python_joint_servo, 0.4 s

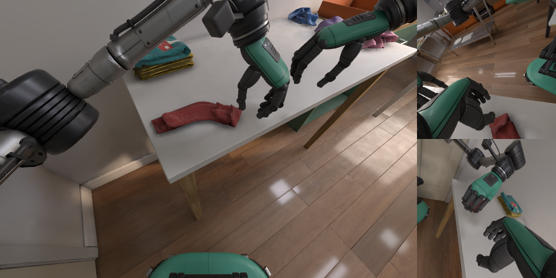R joints 108 63 -70 87 123 -82 -54, 577 -249 882, 1 10 -99, 18 98 10, 43, tips 15 18 124, 21 76 126, 4 76 126, -13 77 122, -28 79 109. L joints 101 8 -62 82 95 -92 -39, 502 -101 856, 5 12 -99, 36 92 13, 28, tips 15 -26 124, 21 -68 125, 4 -69 126, -12 -69 122, -28 -71 110. Torso joints 82. Base. Head 0 32. Camera 245 0 1087, 59 0 -80, 0 -100 0
right.servo_j([1.881, 1.104, -1.217, 1.515, 2.141, -1.431, -0.937])
right.gripper.move(0.043)
right.move_thumb(0.015, 0.018, 0.124)
right.move_index(0.021, 0.076, 0.126)
right.move_middle(0.004, 0.076, 0.126)
right.move_ring(-0.013, 0.077, 0.122)
right.move_little(-0.028, 0.079, 0.109)
left.servo_j([1.769, 0.136, -1.075, 1.423, 1.651, -1.610, -0.677])
left.gripper.move(0.028)
left.move_thumb(0.015, -0.026, 0.124)
left.move_index(0.021, -0.068, 0.125)
left.move_middle(0.004, -0.069, 0.126)
left.move_ring(-0.012, -0.069, 0.122)
left.move_little(-0.028, -0.071, 0.110)
torso.move(0.082)
base.move(0.000, 0.000, 0.000)
head.move(-0.001, 0.559)

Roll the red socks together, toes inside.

right.gripper.move(0.044)
right.move_index(0.021, 0.077, 0.125)
left.servo_j([1.753, 0.146, -1.088, 1.427, 1.629, -1.595, -0.663])
left.move_thumb(0.015, -0.025, 0.125)
left.move_index(0.021, -0.069, 0.125)
left.move_little(-0.028, -0.070, 0.110)
